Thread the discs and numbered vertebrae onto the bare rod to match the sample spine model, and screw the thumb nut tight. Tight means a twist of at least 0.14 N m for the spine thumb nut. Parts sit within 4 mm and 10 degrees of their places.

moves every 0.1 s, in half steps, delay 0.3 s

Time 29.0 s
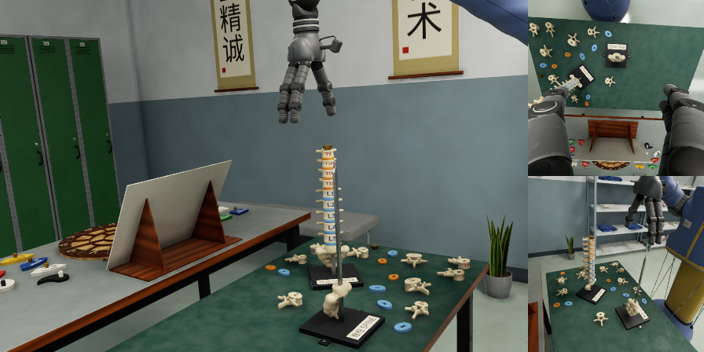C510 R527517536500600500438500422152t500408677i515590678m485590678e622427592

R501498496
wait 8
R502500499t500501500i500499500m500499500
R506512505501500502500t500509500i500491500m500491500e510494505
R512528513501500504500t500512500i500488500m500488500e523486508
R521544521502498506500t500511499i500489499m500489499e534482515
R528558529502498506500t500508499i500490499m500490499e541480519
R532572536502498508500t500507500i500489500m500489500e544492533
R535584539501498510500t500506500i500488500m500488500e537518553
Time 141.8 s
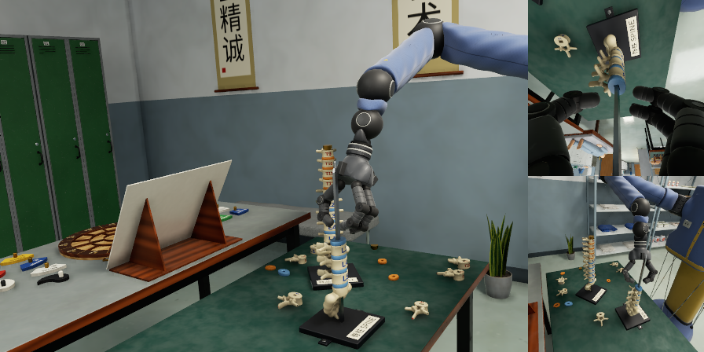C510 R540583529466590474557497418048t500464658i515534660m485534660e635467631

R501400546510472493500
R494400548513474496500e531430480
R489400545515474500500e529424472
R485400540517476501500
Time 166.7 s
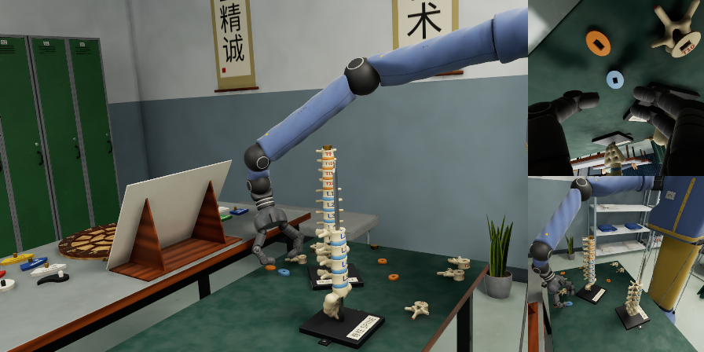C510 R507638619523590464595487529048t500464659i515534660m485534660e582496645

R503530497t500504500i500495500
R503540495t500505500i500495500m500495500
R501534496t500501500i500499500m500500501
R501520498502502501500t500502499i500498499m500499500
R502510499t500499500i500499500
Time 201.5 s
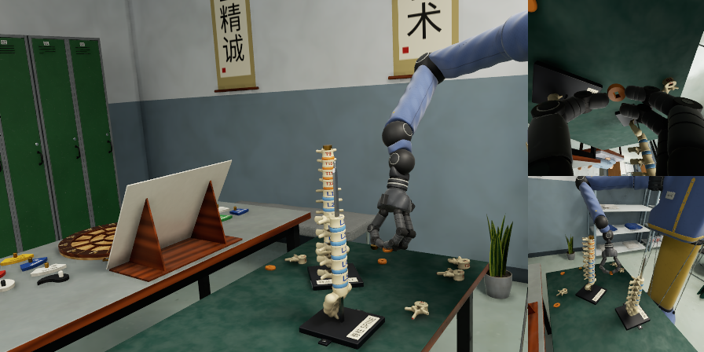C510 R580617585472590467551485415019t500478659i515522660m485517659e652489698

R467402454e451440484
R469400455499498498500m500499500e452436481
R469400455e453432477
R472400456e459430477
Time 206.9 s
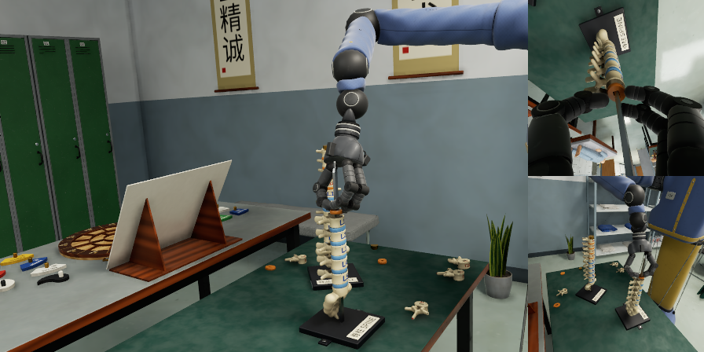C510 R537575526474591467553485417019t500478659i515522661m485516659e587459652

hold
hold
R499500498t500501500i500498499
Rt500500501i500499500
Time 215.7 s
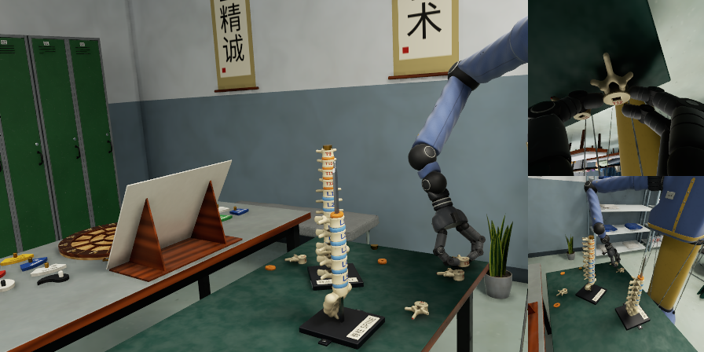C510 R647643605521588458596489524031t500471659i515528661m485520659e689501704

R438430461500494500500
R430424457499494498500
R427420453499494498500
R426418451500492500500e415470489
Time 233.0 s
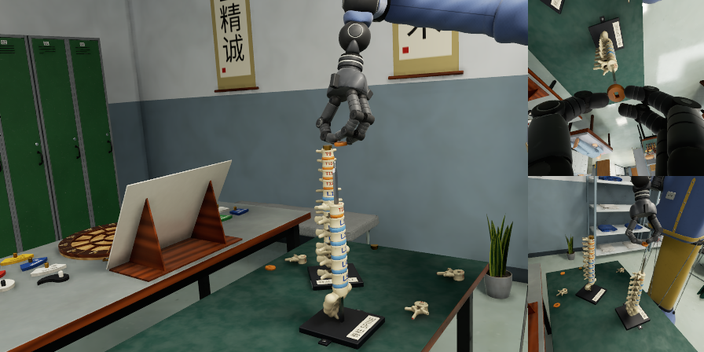C510 R540536529476592467557486419018t500478659i515521661m485515659e596439658

R500512494501500502500i500496498m500500501
hold
R501500496
hold
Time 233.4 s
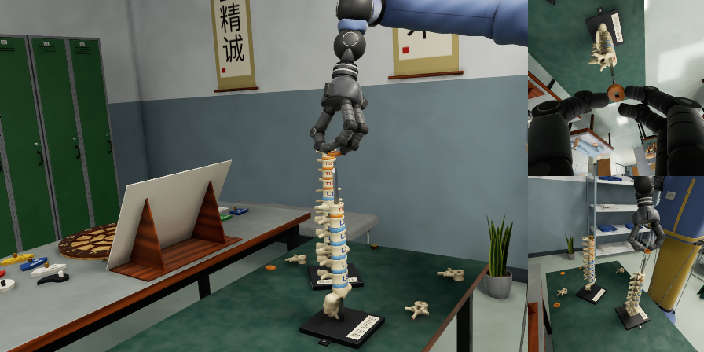C510 R538540527475591467556486418018t500478659i515521661m485514659e593442655

hold
hold
R499504498502502501500
R499508496502504501500
R501510496502504501500
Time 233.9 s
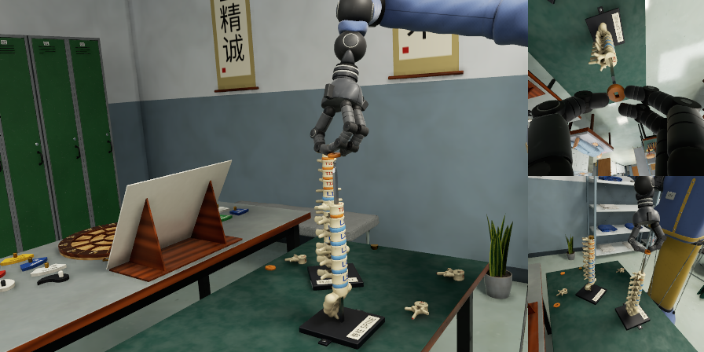C510 R538540526475591467556486418018t500478659i515521661m485515660e592443655

R501510496
R501510498
R501512498
R501514498
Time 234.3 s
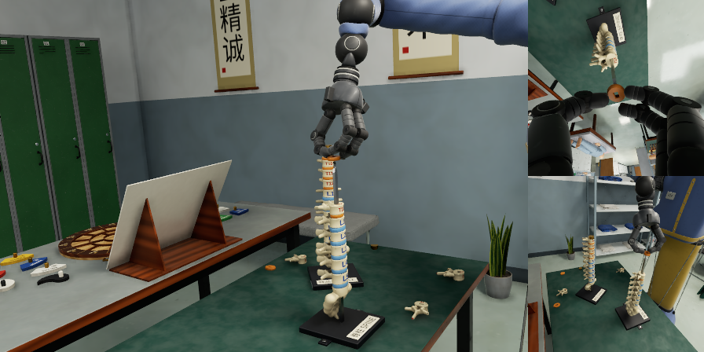C510 R538543526474591469554488417018t500478659i515521661m485515660e591443654

R501518496
R501522496
R501528498e496520499
R501534498e496520501
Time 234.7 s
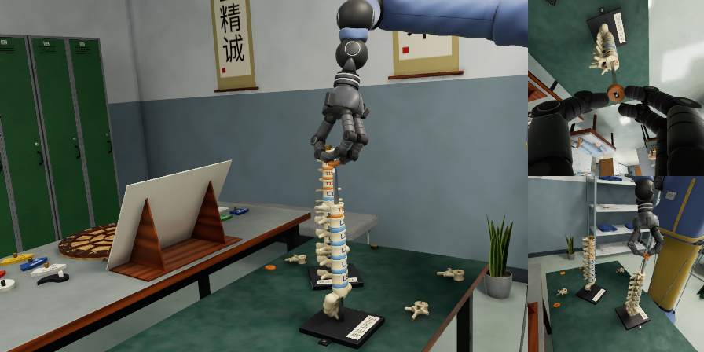C510 R538546527474591469555488417018t500478659i515521661m485515660e590446654

R501538498
R501548498
R501554498
R501556498
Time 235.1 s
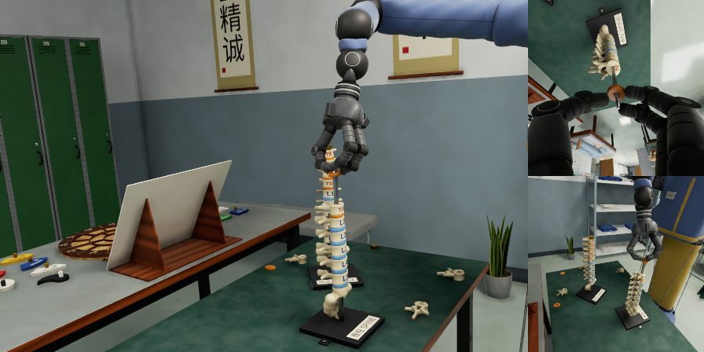C510 R538553526474591469554488417018t500478659i515521661m485515660e589450654

R501548498
R501534498
R501522498
R501514496
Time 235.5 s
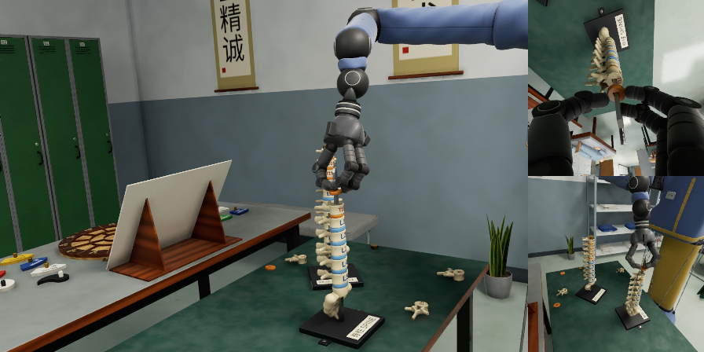C510 R538565526474591469555488417017t500478659i515521661m485515660e588459654

hold
R501502498
hold
hold
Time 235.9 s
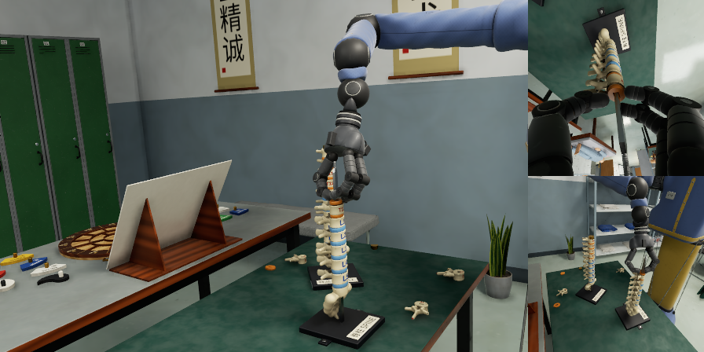C510 R538568526474591469555488417018t500478659i515521660m485515660e587462654

hold
Rt500501499i500498499
Rt500500501i500499500
Rt500498500i500502500m500502500
Rt500497500i500503500m500503500e502494501
R501492498t500495500i500505500m500505500
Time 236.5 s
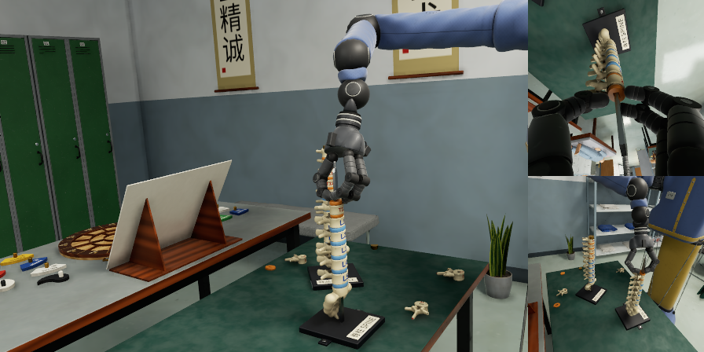C510 R538568526474591469554488417018t500478659i515521660m485515660e587462654

R504482499t500491500i500510500m500514500
R507468504t500491500m500515500
R513462509500498500500t500493499
R534464521500490500500t500497499
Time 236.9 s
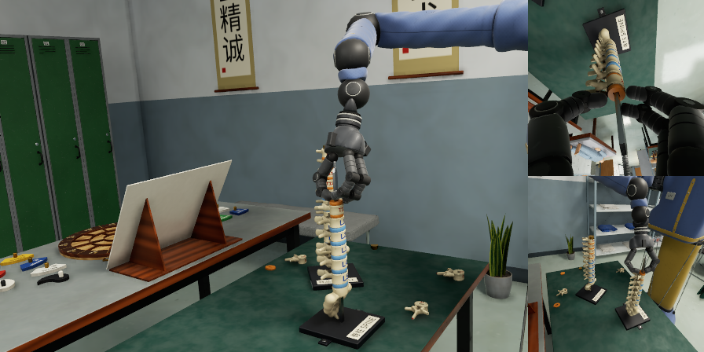C510 R538567527474591469555488417028t500473660i515526661m485521660e588460654

R559472536500480500500
R580486549499472498500
R593498551499466498500e575506575
R599510549497464497500e582514575
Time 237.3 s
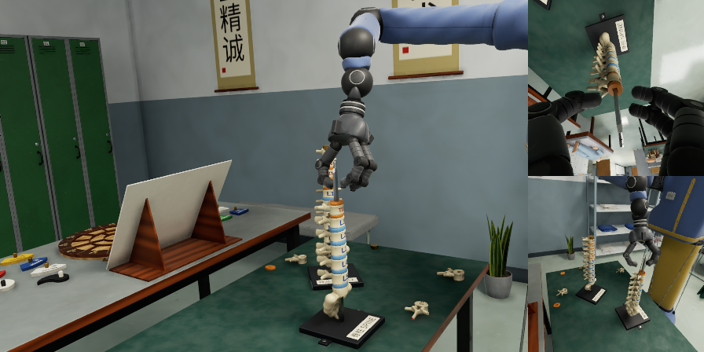C510 R545560532475591467560488421044t500466658i515532661m485532660e594456661

R598518547497462497500
R595530544497460497500
R590534539497460497500
R585542537497460497500
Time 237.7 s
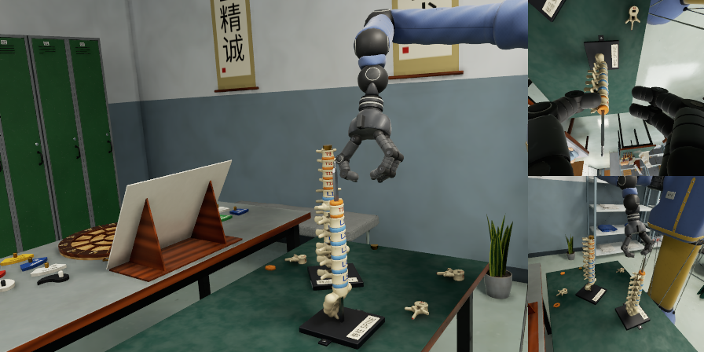C510 R564562543485591461578487439044t500466658i515533661m485532660e610458676

R580548534497460497500e558532539
R575554531497460497500
R572560530497460497500
R568564529498460499500
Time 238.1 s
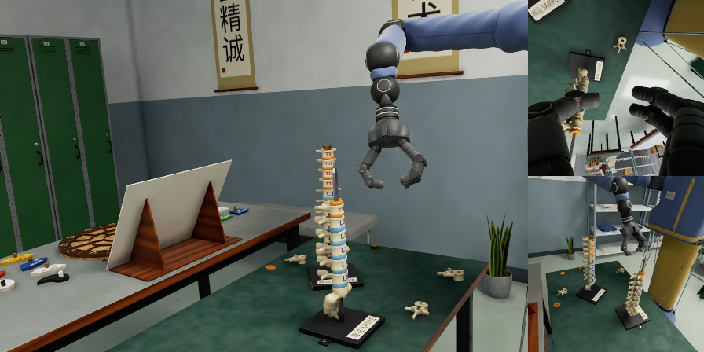C510 R582570551498590456592485464044t500466658i515533661m485532660e623465686

R562566531498460499500
R562568531498462499500e523534514
R561570534498462501500e520530511
R561570536499460502500
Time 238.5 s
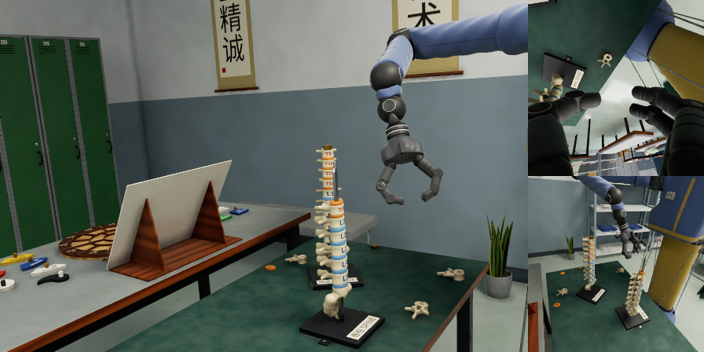C510 R597584558511589455598484492044t500466658i515533661m485532660e630474690

R561572536499460502500
R564572537499462502500
R562572538501462502500e509528503
R565576541501462502500e504528499
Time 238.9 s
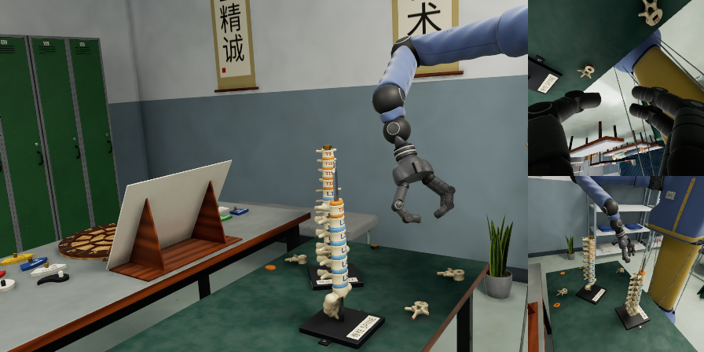C510 R610599566522588458597485520044t500466658i515533661m485532660e634481692

R565578541501460502500
R565580543501462502500
R561576542501466502500
R553570536501472502500e521554500
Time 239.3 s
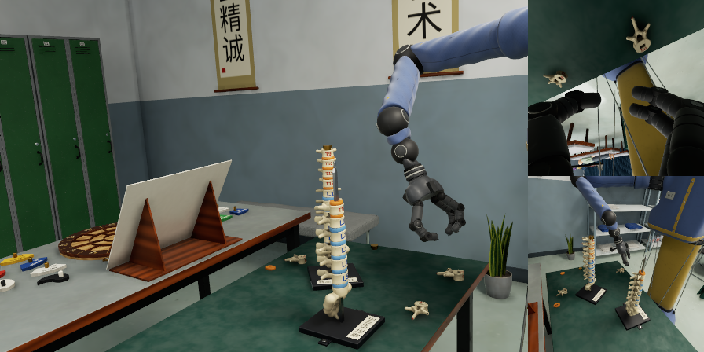C510 R623615575532588464588487547044t500466658i515533661m485532660e635488692

R540560528502476501500e524556503
R528544516502484501500
R517532509502490499500
R509520503502494499500
